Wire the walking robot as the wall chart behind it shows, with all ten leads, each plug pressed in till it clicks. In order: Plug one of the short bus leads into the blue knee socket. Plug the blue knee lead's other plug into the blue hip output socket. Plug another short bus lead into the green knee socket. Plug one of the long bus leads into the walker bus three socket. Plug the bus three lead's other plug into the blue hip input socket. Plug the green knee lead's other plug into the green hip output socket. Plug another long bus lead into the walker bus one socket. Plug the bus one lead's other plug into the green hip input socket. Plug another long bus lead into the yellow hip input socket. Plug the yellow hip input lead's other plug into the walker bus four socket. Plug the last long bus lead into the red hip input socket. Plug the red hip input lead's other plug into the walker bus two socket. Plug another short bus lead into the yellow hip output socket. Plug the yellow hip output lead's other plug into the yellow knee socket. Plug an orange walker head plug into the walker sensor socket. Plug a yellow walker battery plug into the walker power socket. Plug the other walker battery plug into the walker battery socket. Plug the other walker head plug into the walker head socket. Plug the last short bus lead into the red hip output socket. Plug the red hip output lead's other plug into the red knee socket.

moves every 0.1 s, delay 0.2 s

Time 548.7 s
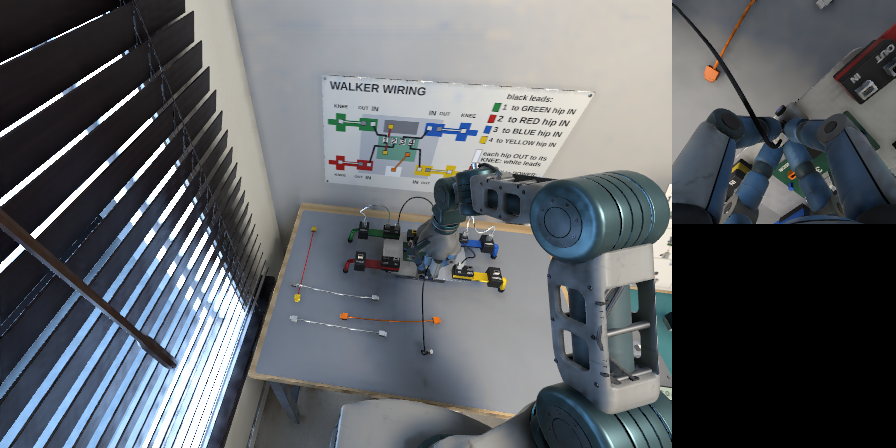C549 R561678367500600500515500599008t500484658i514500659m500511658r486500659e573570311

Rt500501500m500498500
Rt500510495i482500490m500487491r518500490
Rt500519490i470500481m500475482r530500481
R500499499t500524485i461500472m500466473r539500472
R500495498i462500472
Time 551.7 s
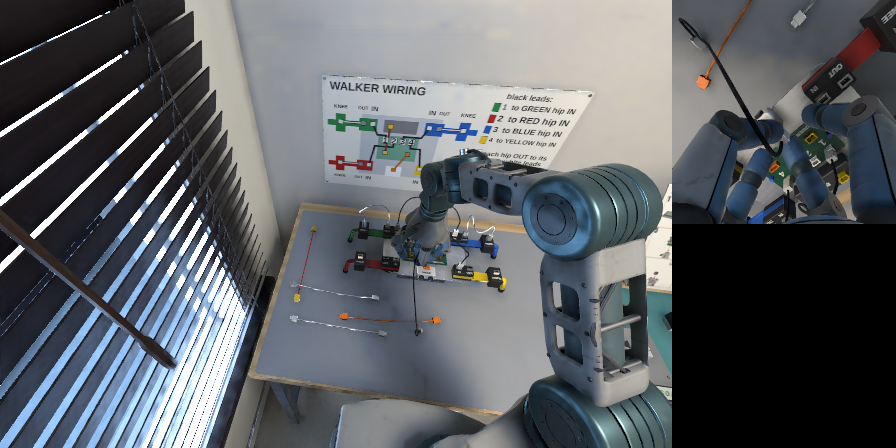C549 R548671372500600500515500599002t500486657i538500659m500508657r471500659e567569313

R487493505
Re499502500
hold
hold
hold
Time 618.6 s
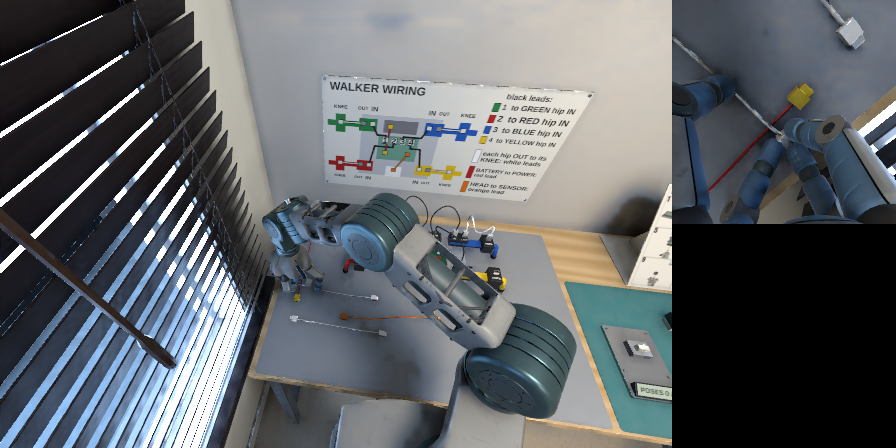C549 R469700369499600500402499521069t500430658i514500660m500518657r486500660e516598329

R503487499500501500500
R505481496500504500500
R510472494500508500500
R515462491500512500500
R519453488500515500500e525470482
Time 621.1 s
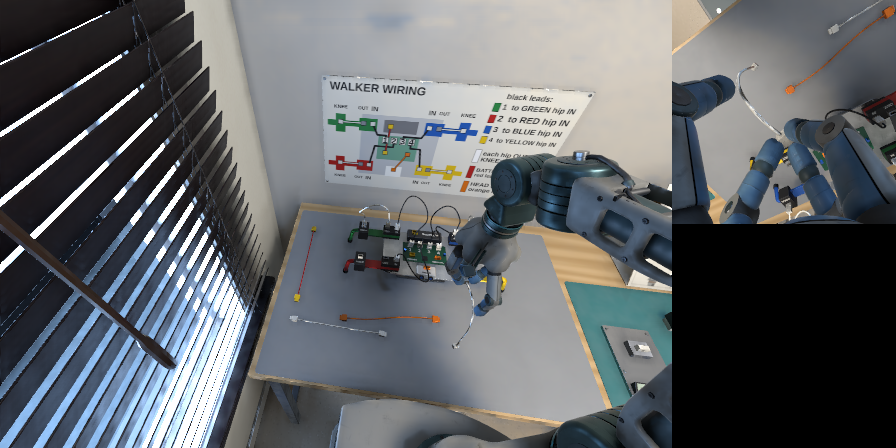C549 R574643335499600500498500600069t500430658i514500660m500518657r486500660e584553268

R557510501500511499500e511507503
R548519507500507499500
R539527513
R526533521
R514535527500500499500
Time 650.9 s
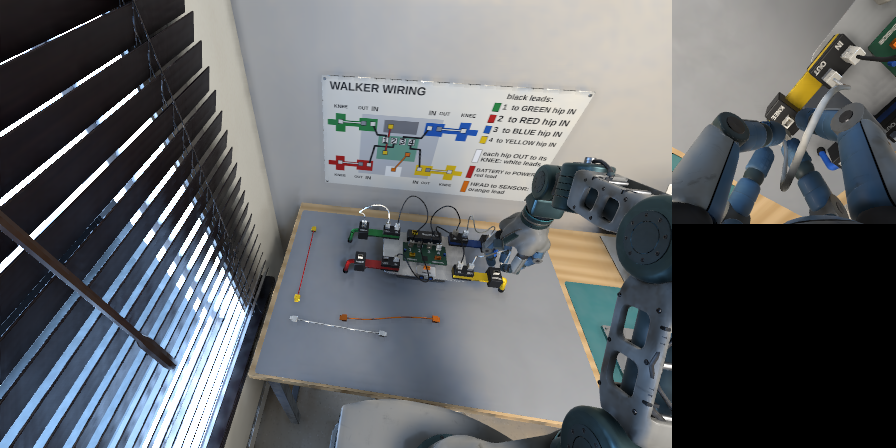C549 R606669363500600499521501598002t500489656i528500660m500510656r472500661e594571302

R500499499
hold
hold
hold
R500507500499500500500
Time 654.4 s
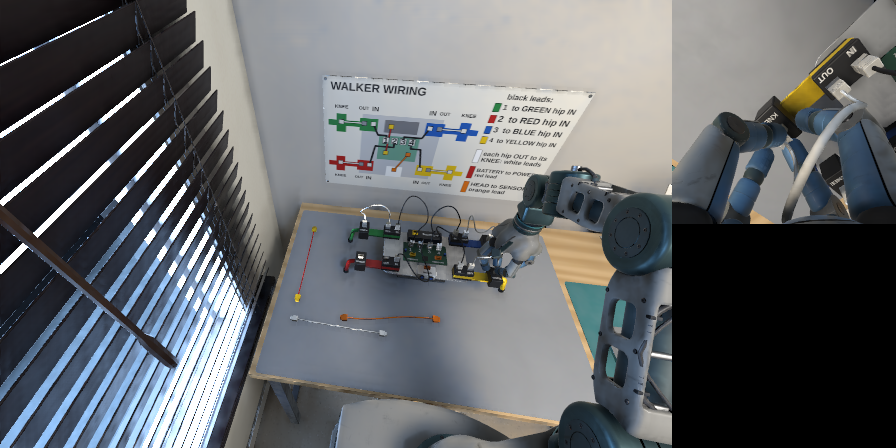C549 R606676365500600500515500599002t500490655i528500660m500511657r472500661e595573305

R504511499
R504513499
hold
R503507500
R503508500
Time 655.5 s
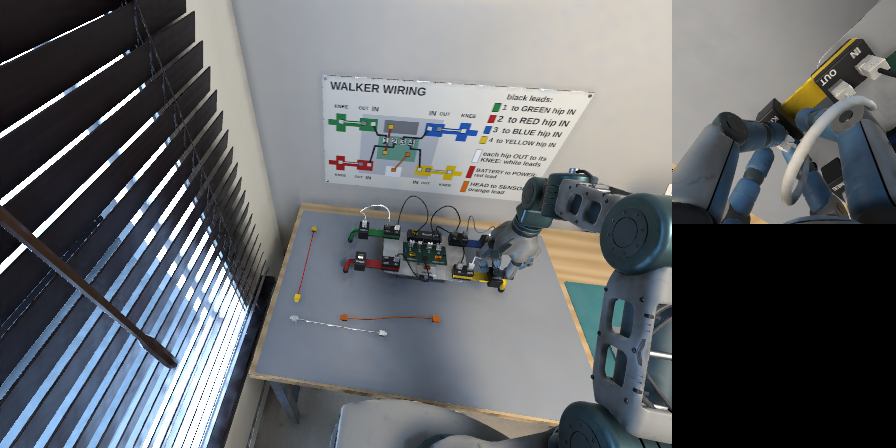C549 R606678365500600500514500599002t500489656i528500660m500510656r472500661e595574306

hold
hold
hold
R504511500
R504512500
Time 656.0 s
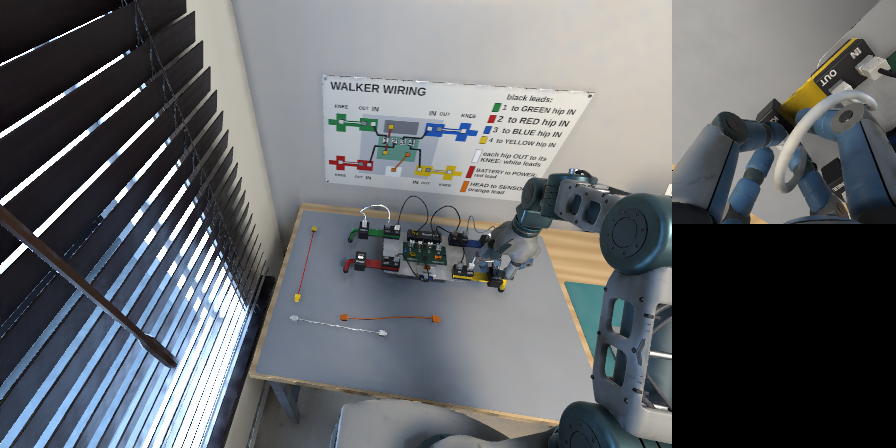C549 R606678365500600500514500599002t500489656i528500660m500510656r472500661e595574306

R503513500
hold
hold
R503514499
R503515499
R503515499
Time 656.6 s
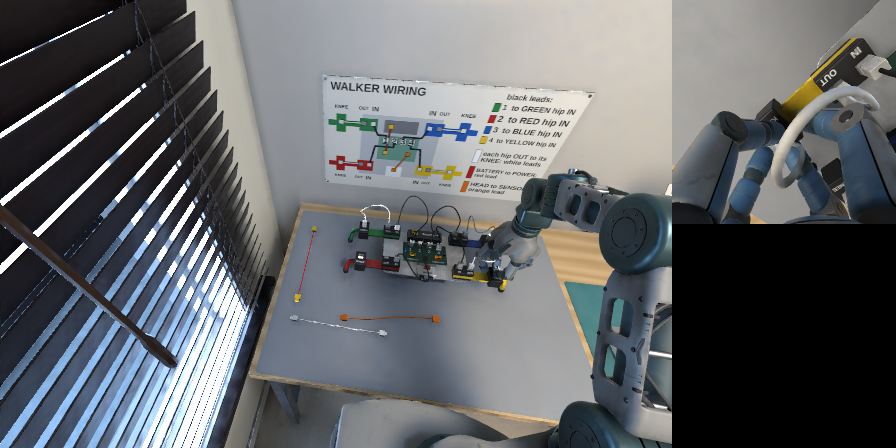C549 R606679365500600500514500599002t500488656i528500660m500509655r472500661e595574306

R503514499
hold
hold
R503501499
R503490499
R503489499
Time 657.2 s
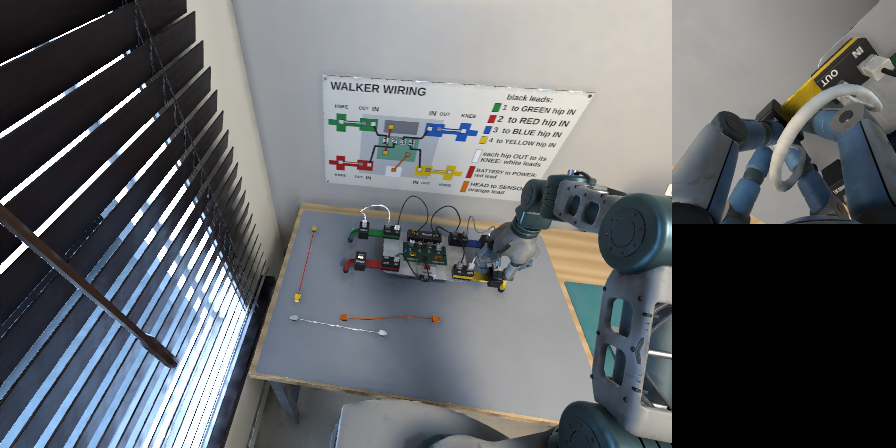C549 R606679365500600500514500599002t500487657i528500660m500509655r472500661e595574306

R502492498
R501499499
R501503500
R500505500
R499505500
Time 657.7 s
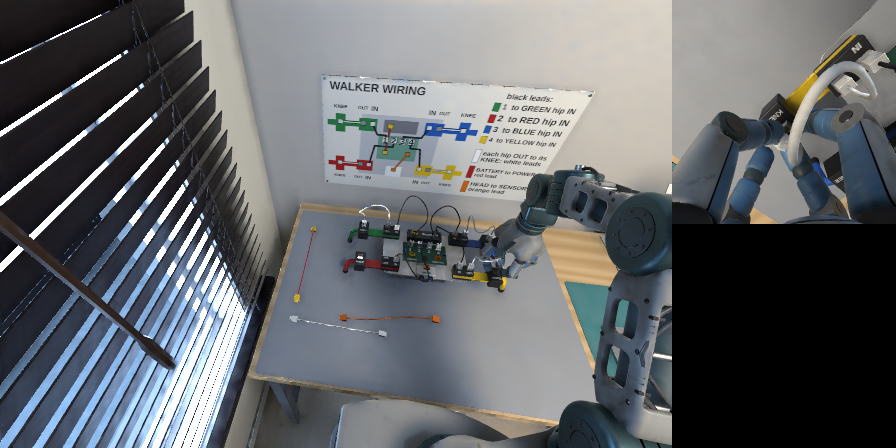C549 R607676364500600499515501599002t500487657i528500660m500508655r472500661e595573304

R500505500
R500505500
hold
R500503500
hold
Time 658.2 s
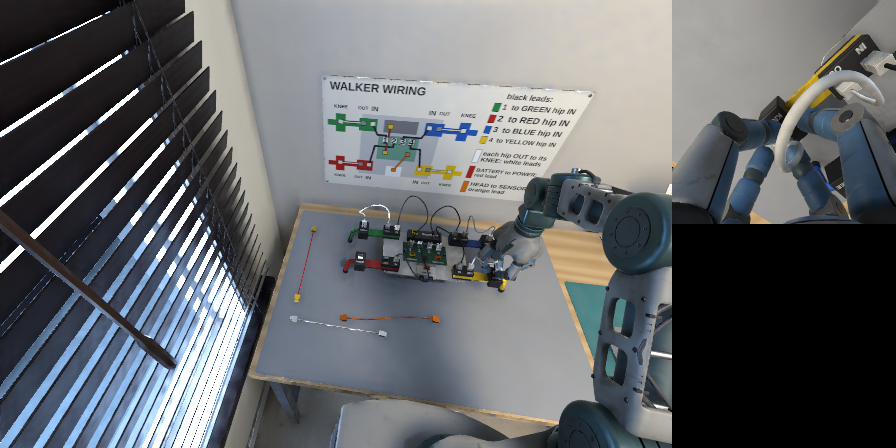C549 R607678364500600500515500599002t500487657i528500660m500508655r472500661e595573305

hold
R500504500
R500506500
hold
hold
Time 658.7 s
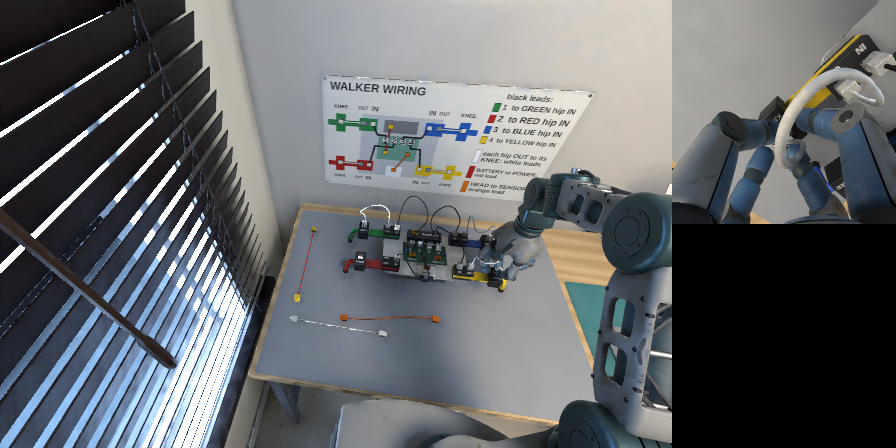C549 R607678364500600500515500599002t500487657i528500660m500508655r472500661e595574306

R501506499
hold
hold
R501507500
R501508500
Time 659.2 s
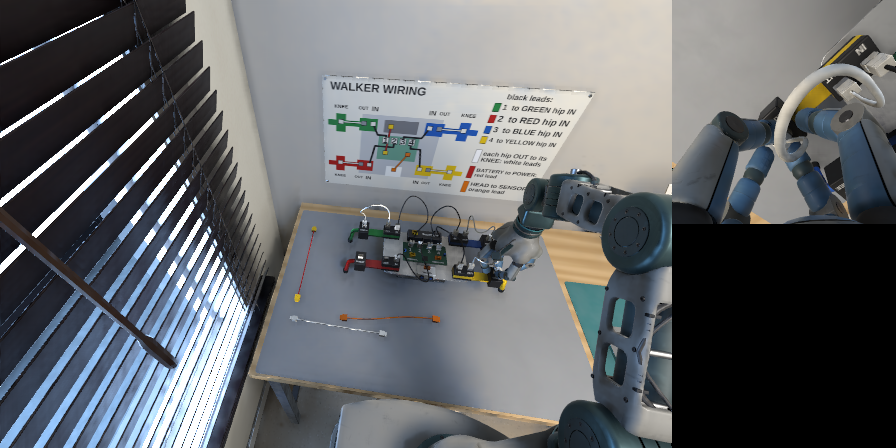C549 R607678364500600500515500599002t500487657i528500660m500508655r472500661e595574306

hold
R501509499
hold
hold
R501510499
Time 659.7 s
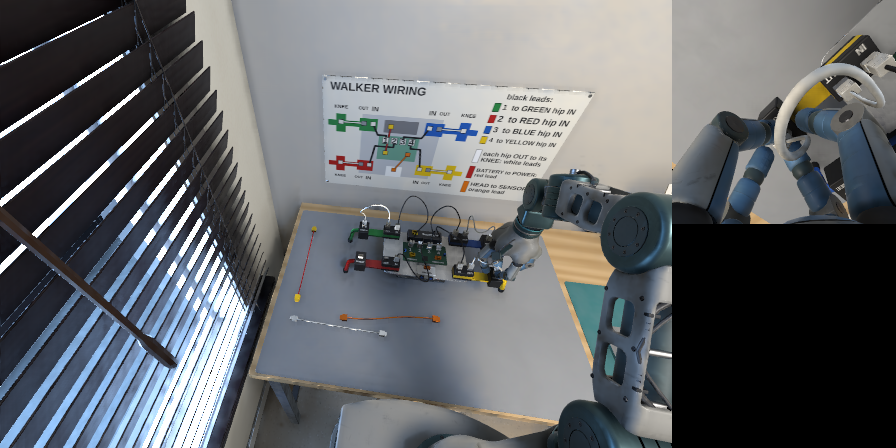C549 R607679365500600500515500599002t500487657i528500660m500508655r472500661e595574306

hold
R501511499
hold
hold
R502511499
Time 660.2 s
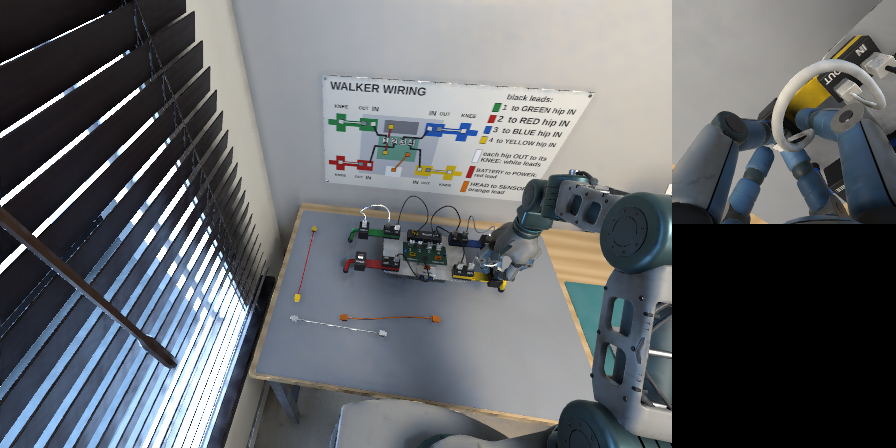C549 R607679365500600500515500599002t500487657i528500660m500508655r472500661e595574306

R502513499
hold
R502514499
hold
hold
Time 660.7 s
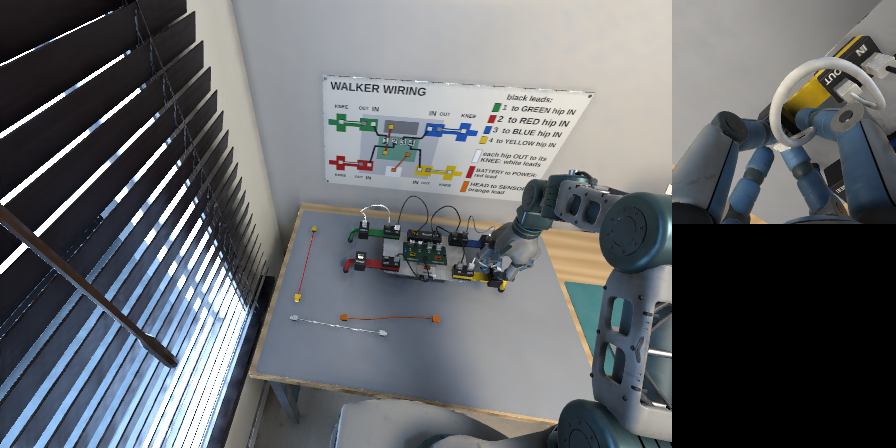C549 R607679365500600500515500599002t500487657i528500660m500508655r472500661e595574307

R502501499
R501490499e500498492
R500489499
R499492498
R499499500
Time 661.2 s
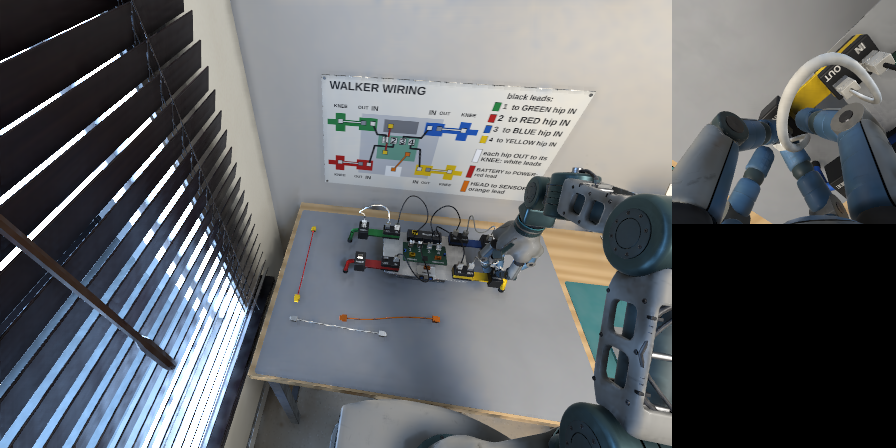C549 R607676364500600499515501599002t500487657i528500660m500508655r472500661e595573304

R500503501
R500504500
R499505500
R499505500
R500505500
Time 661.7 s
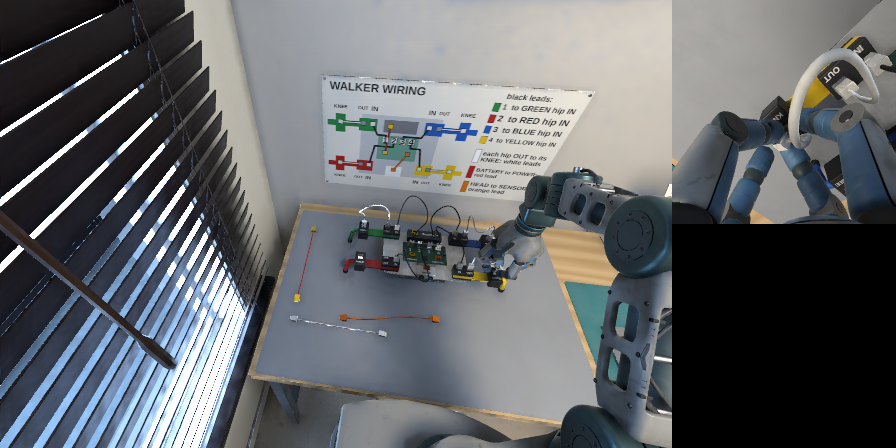C549 R607678364500600499515501599002t500487657i528500660m500508655r472500661e595574304

R500504500
hold
hold
R500503500
R500504500
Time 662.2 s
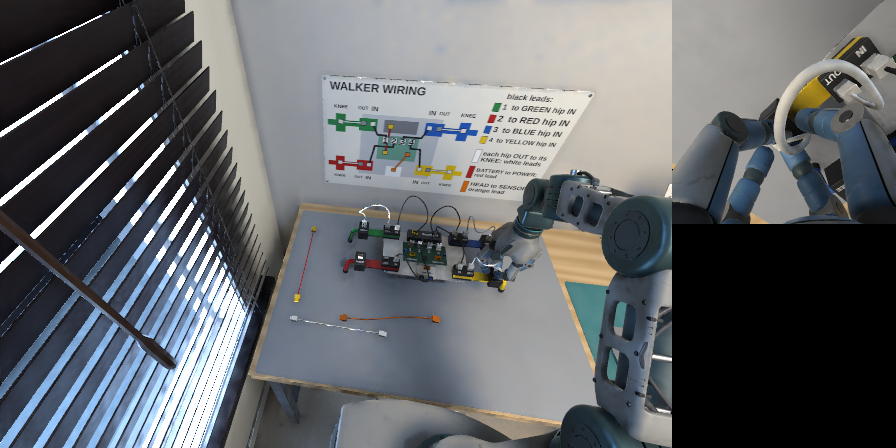C549 R607679364500600499515500599002t500487657i528500660m500508655r472500661e595574305

R500504499
hold
hold
R500506499
R500507499
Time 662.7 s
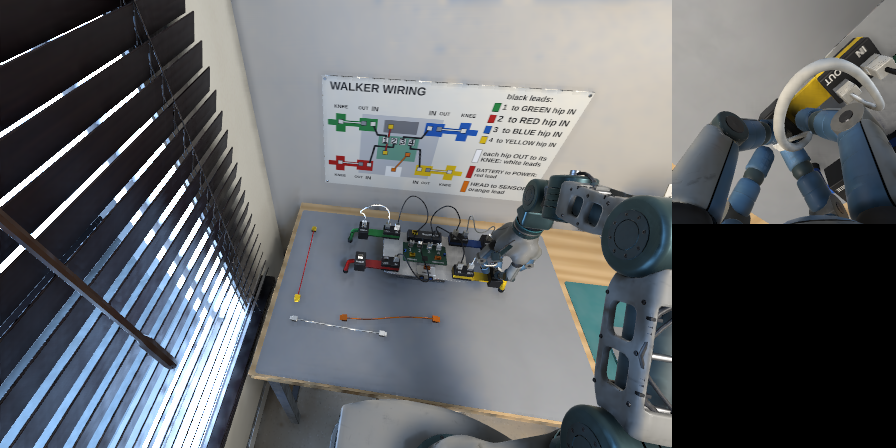C549 R607679364500600500515500599002t500487657i528500660m500508655r472500661e595574305

hold
R501507499
hold
hold
R500508499
R500509499
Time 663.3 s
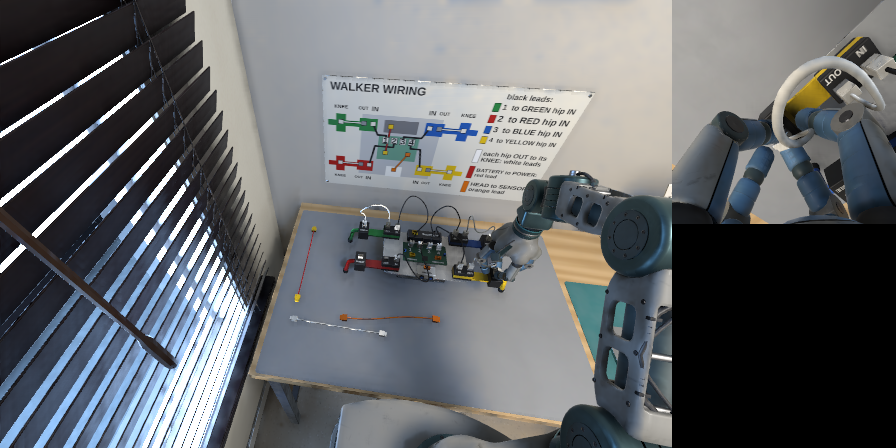C549 R607679364500600500515500599002t500487657i528500660m500508655r472500661e595574305

R501510499
hold
R501510499
hold
hold
R501512499
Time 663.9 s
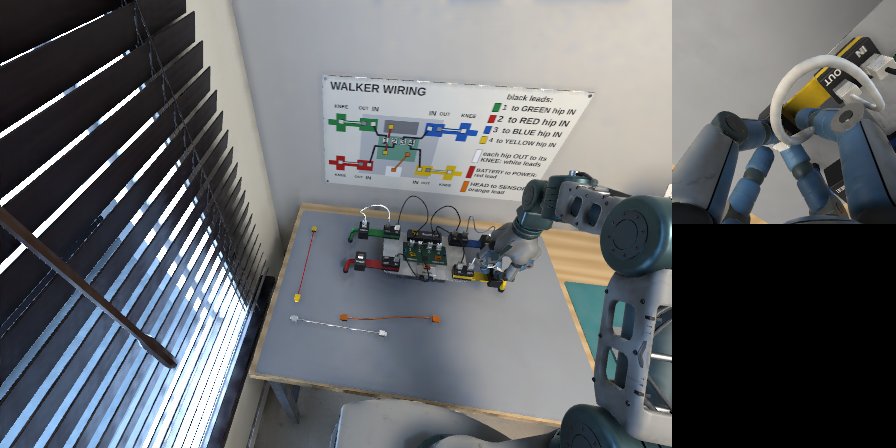C549 R607679364500600500515500599002t500487657i528500660m500508655r472500661e595574306

R501513499
hold
R501514499
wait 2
R501501499
R501491499
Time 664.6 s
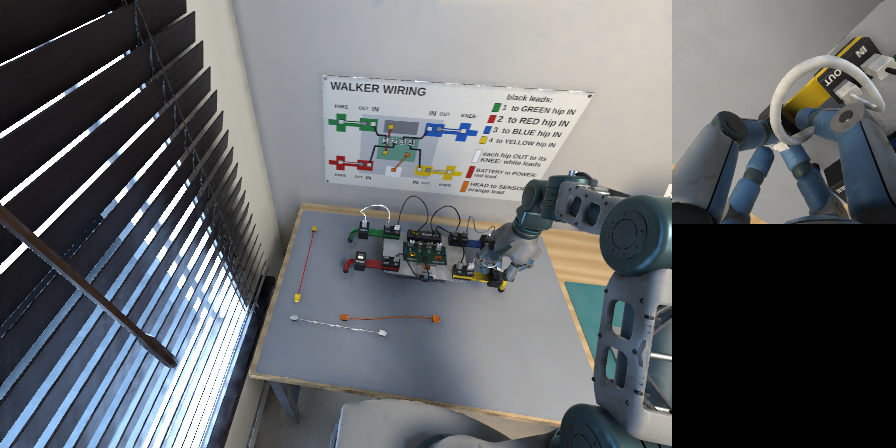C549 R607679364500600500515500599002t500487657i528500660m500508655r472500661e595575306

R500489500
R498492501
hold
R500503501
R500504500
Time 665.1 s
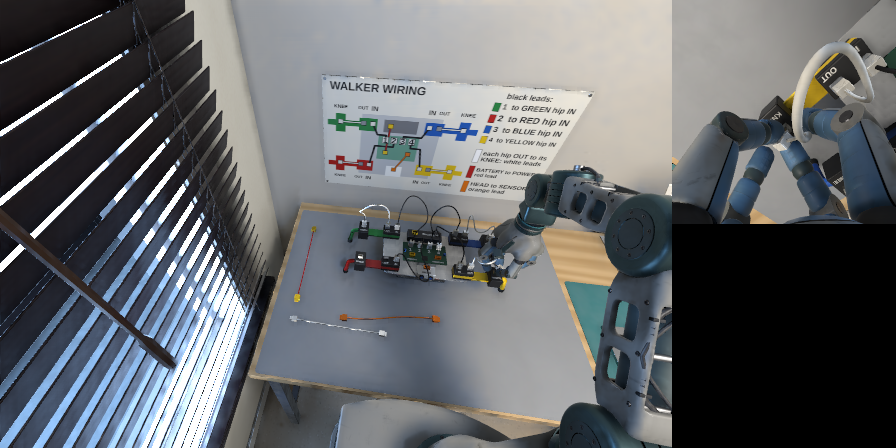C549 R606676364500600499515501599002t500487657i528500660m500508655r472500661e594573304

R500505500
R500505500
R500505500
R500504500
hold
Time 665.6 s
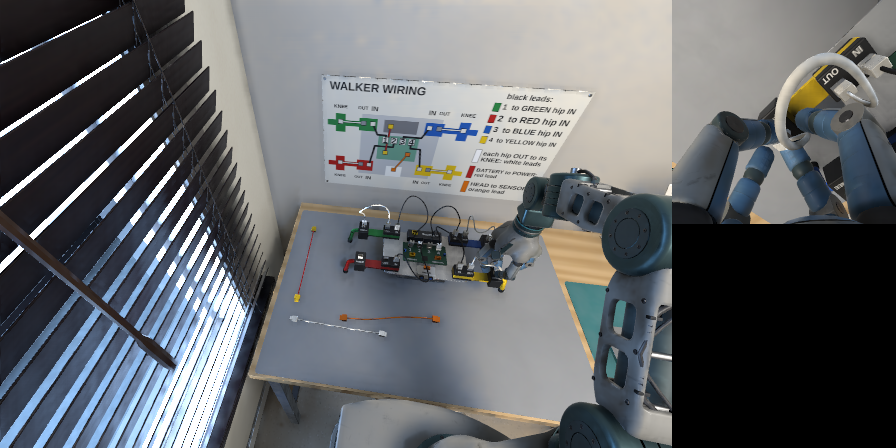C549 R606678364500600499515501599002t500487657i528500660m500508655r472500661e595574305

hold
R500502500
R500504500
hold
R500504500
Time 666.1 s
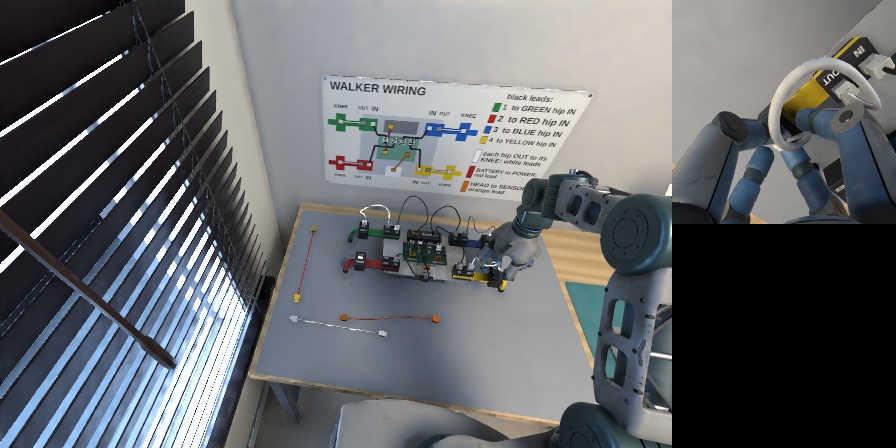C549 R606679364500600500515500599002t500487657i528500660m500508655r472500661e595574305

hold
hold
R500505499
R500506499
hold
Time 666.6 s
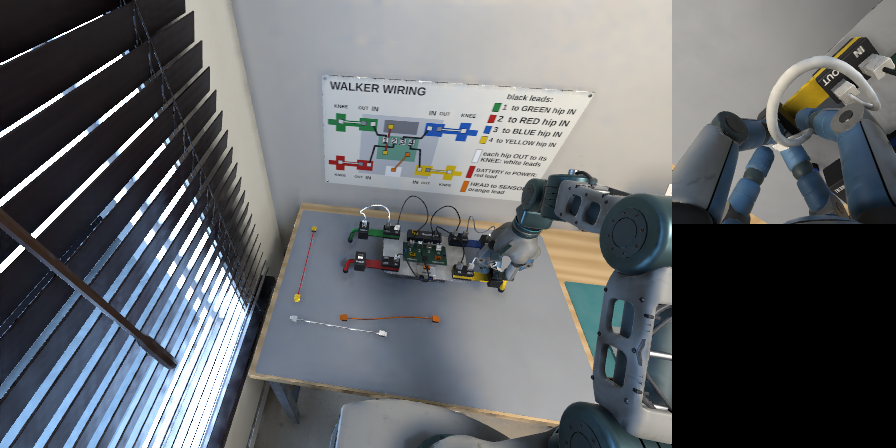C549 R606679364500600500515500599002t500487657i528500660m500508655r472500661e595574306

R501507499
hold
hold
R501508499
R500509499
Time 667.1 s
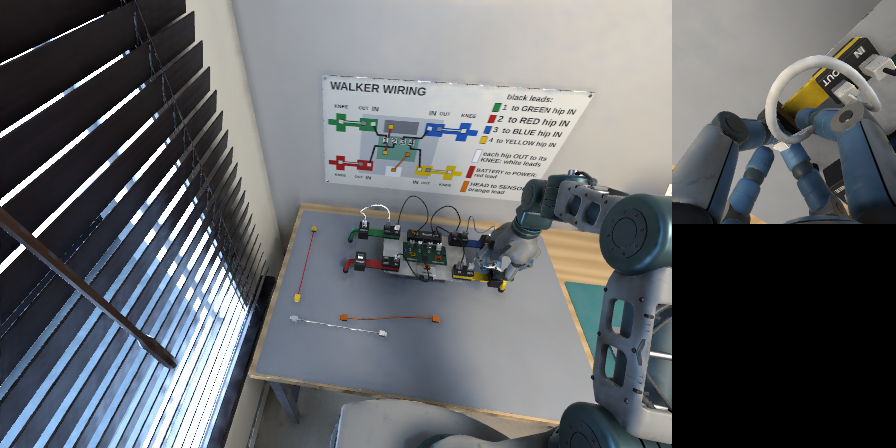C549 R606679364500600500515500599002t500487657i528500660m500508655r472500661e595574306

hold
R501510500
hold
hold
R501511499
R501513499
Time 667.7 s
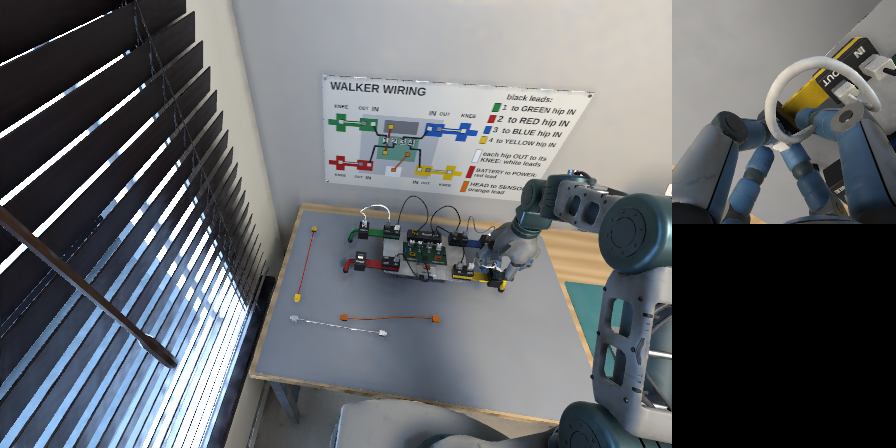C549 R607679365500600500515500599002t500487657i528500660m500508655r472500661e595574306

hold
hold
R501514500
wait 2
R501501499
R501488499
R501480500
R501477500
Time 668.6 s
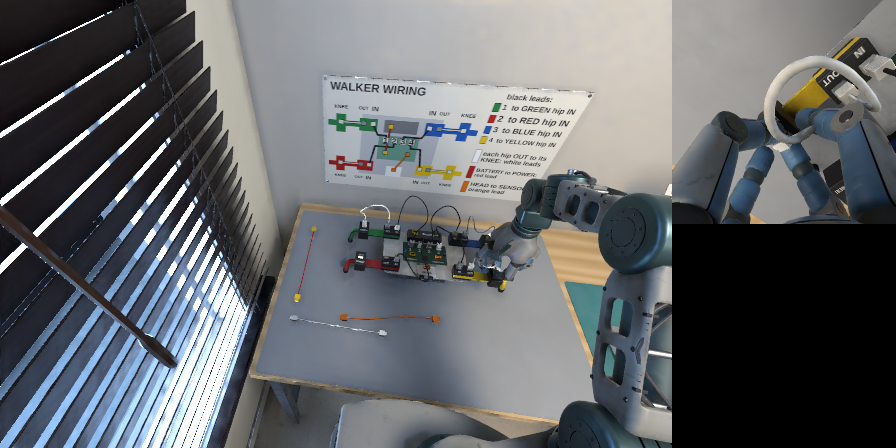C549 R606677364500600499515501599002t500487657i528500660m500508655r472500661e594573304

R501487500
hold
hold
R498500493500506500500
R497499485501513501500
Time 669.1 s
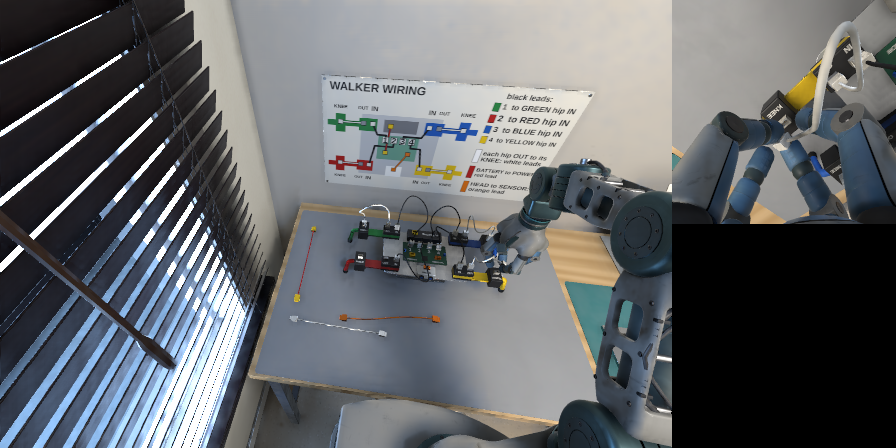C549 R607671364500600499515501599002t500487657i528500660m500508655r472500661e594571303

R497499479504518503500
R496500476507521505500e505492468
R496501475509522507500
R495503475511522509500
R494509480511522511500
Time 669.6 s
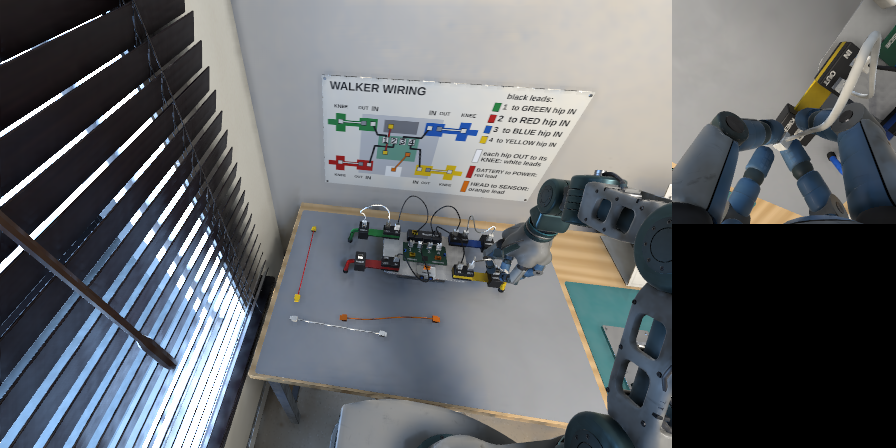C549 R605671355496600507542495590002t500487657i528500660m500508655r472500661e595566289

R493515484511521512500
R492520487511520513500
R492522489510520514500
R492523490510519514500
R493523491510516514500
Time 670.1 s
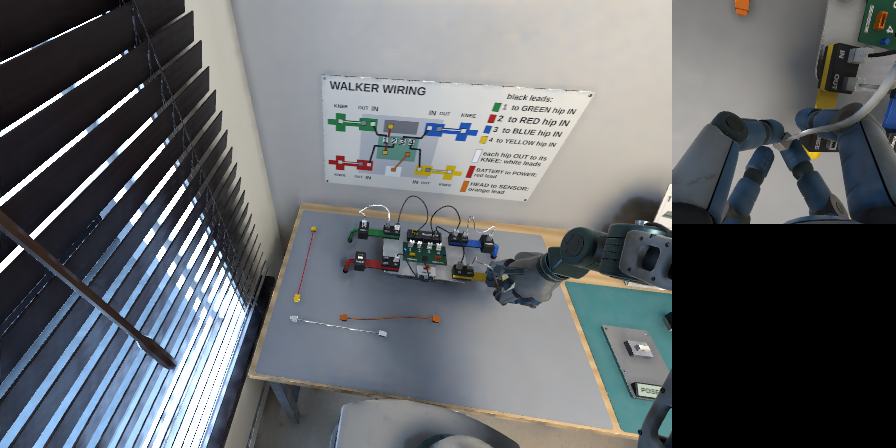C549 R600679346483593533578493562002t500487657i528500660m500508655r472500661e599565279

R495521493508511511500
R498519496505506506500
R499519499502502503500
R500519500
R501518500
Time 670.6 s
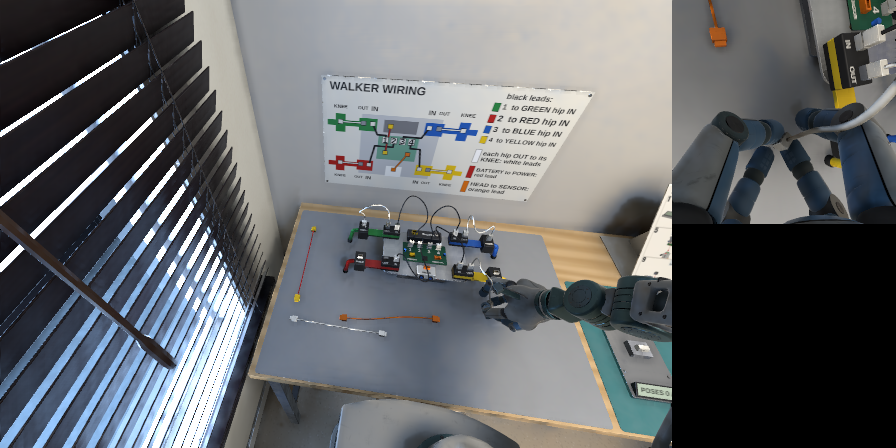C549 R598690343475585547589500546002t500487657i528500660m500508655r472500661e606572280

R500516500
R499510500
R500504500
hold
R500500500
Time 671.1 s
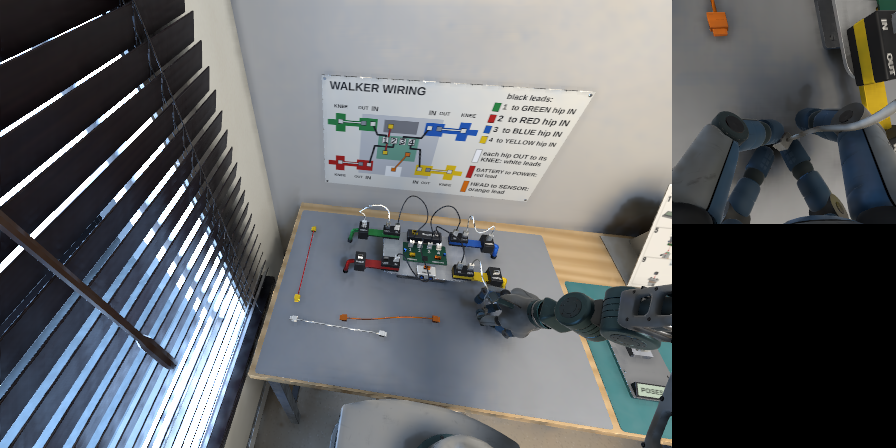C549 R598697343475585547588500547002t500487657i528500660m500508655r472500661e608577284

Rt500504496m500490493
Rt500492498m500506500
Rt500492498
Rt500491498m500506500
Rt500495501m500507501r499500499
Rt500500502i502500498m500508502r497500498
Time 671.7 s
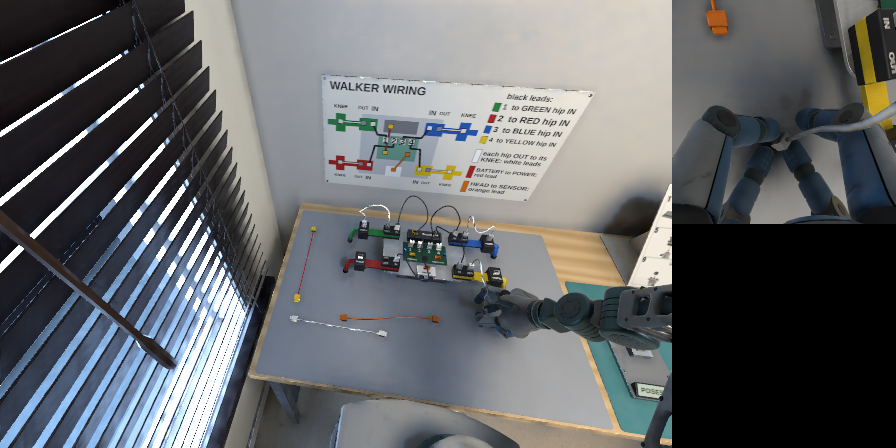C549 R598697343475585547588500547013t500479655i528500660m500512654r472500661e608577284

Rt500503503i503500499m500506503r495500499
Rt500504501i503500498r497500498
Ri501500498r499500498
hold
hold
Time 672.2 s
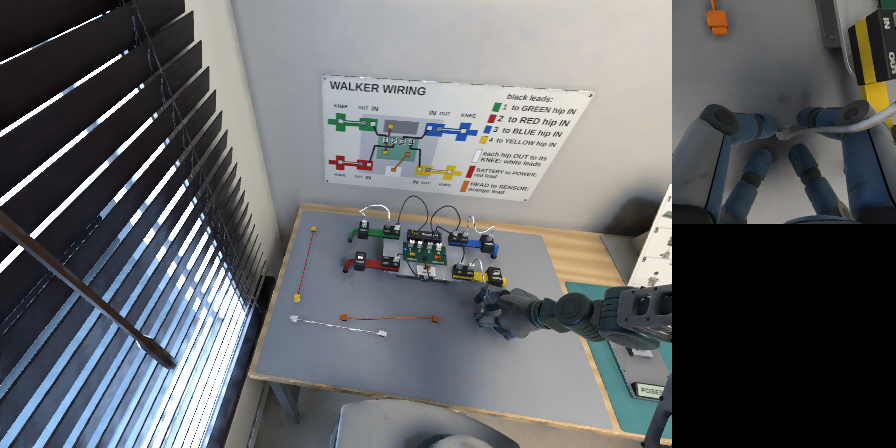C549 R598697343475585547588500547022t500479658i531500659m500520657r469500659e608577284

hold
hold
hold
hold
hold
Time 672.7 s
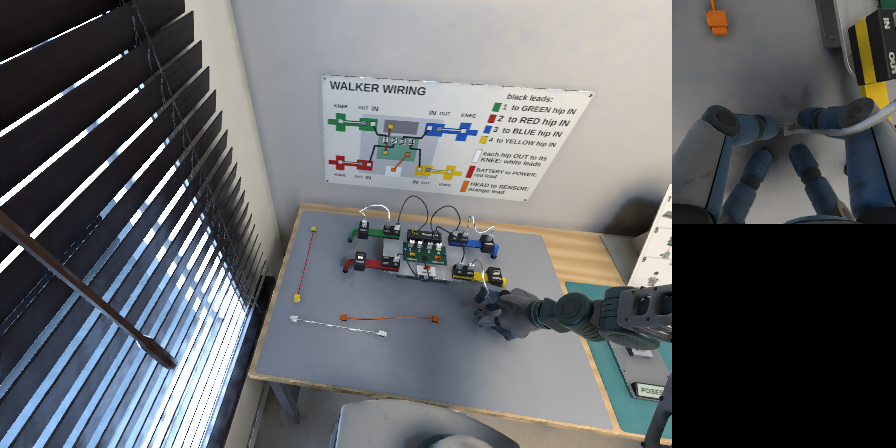C549 R598697343475585547588500547021t500480657i530500657m500520657r469500657e608577284

hold
hold
hold
hold
hold
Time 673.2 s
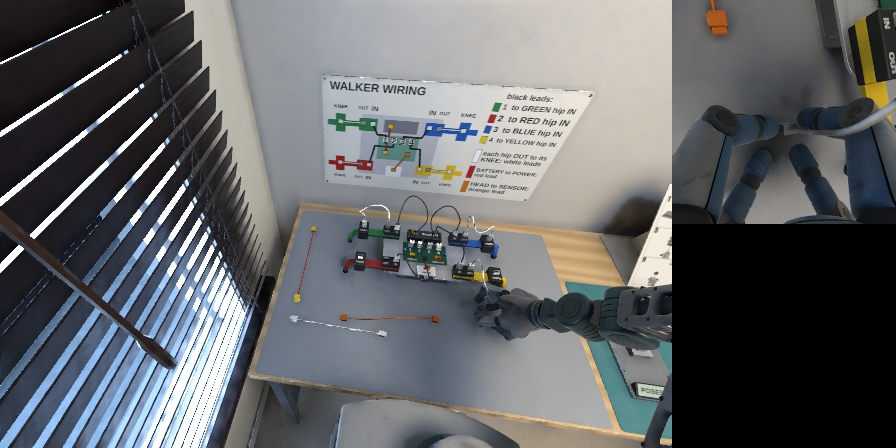C549 R598697343475585547588500547021t500480657i530500657m500520657r469500657e608577284

Ri496500500r504500500
Ri494500501r507500500
Ri494500500r507500500
Ri495500500r506500500
Rr503500500
Ri498500500
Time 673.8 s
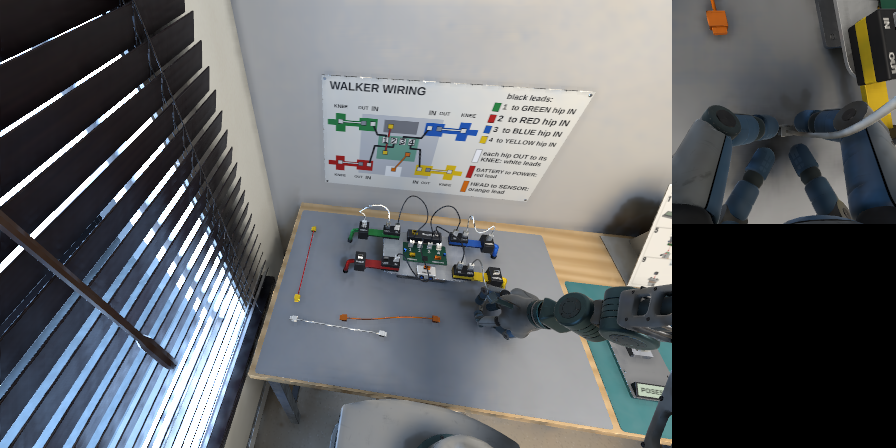C549 R598697343475585547588500547021t500480657i524500658m500520657r476500658e608577284

hold
hold
hold
R499500501495506499500
R498499502491513499500e483491505
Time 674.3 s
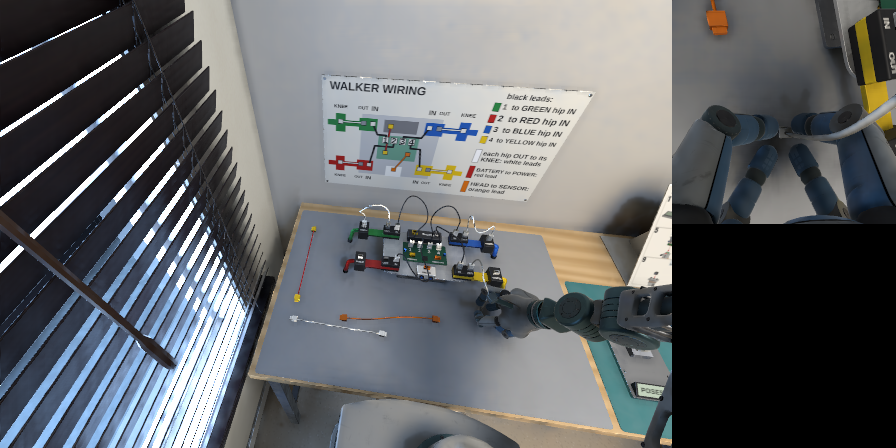C549 R598697343475585547588500547021t500480657i522500657m500520657r478500658e608577284

R497498503489517499500
R499498503489519499500
R499499504490519498500
R498499504491519498500
R497498503491520498500
